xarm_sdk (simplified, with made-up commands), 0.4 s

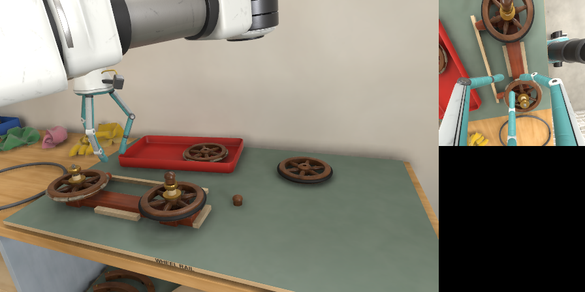R 432 -8 149, 0 -1 -100, -75 66 0, 43, tips 0 -28 199, 24 13 200, -24 14 199. Base. Camera -73 -492 415, 86 34 -38, 35 -94 -6
arm.set_servo_cartesian([432.3, -7.5, 148.8, -179.8, -0.5, -131.0])
arm.set_gripper_position(208)
arm.move_thumb(0.0, -27.9, 199.1)
arm.move_index(23.6, 13.5, 199.8)
arm.move_middle(-24.3, 14.4, 199.4)
base.move(0.0, 0.0, 0.0)

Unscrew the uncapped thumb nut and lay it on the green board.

arm.set_servo_cartesian([411.1, 82.6, 134.3, -180.1, -0.2, -154.6])
arm.set_gripper_position(211)
arm.move_thumb(0.0, -27.4, 199.3)
arm.move_index(23.0, 12.9, 199.3)
arm.move_middle(-24.6, 14.5, 199.4)
